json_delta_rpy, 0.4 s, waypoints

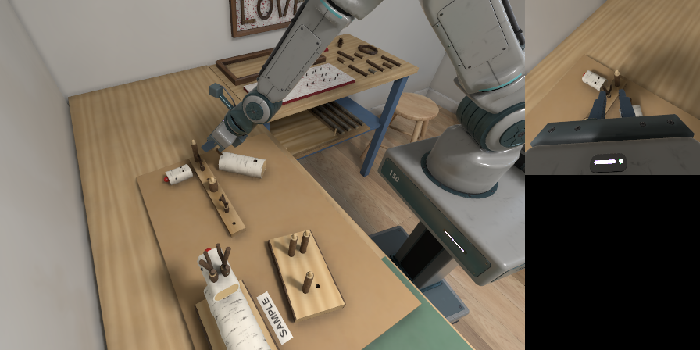R 599 -308 134, 52 -46 -72, -66 -75 0, 22. Camera 656 283 619, -23 -65 -72, -94 33 1

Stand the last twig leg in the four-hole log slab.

{"arm": {"position": {"x": 22.4, "y": -36.6, "z": -20.9}, "rotation": {"roll": 0.8, "pitch": 0.8, "yaw": -0.5}}}
